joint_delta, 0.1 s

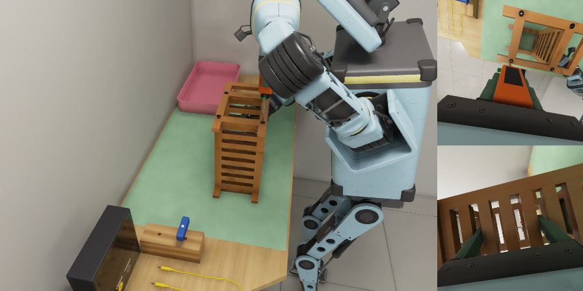R joints 47 48 -73 111 11 14 -55, 398 -31 186, 34 94 0, 0 0 -100, 102. L joints 151 33 -102 115 -46 91 -97, 305 121 491, -1 3 -100, 10 -99 -3, 42. Torso joints 501. Base. Camera 163 1034 992, 23 -73 -64, -95 -30 0

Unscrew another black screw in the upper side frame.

R502497497495498505499465 L499496502496501500501490 B500500500
